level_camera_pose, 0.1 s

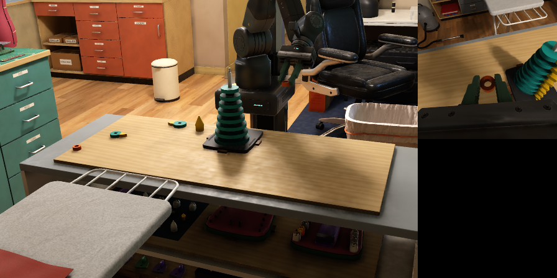R 220 437 1504, -43 61 -66, -84 0 55, 26. Base. Camera 662, -2 38 92, 100 5 0
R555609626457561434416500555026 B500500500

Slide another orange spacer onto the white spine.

R543600628452561436420500560000
